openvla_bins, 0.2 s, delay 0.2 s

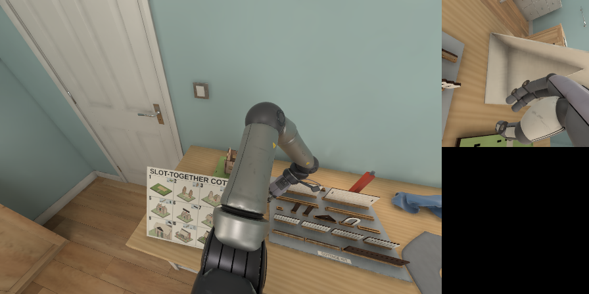R 208 207 619, -16 57 81, -82 38 -43, 24, tips 12 23 105, 20 60 106, 5 59 105, -8 34 55. Base. Head -75 40. Camera 675, 0 -76 -64

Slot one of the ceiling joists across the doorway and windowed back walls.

138 143 118 120 113 104 53 128 126 128 128 127 128 128 129 128 128 128 128 128 128 128 128 128
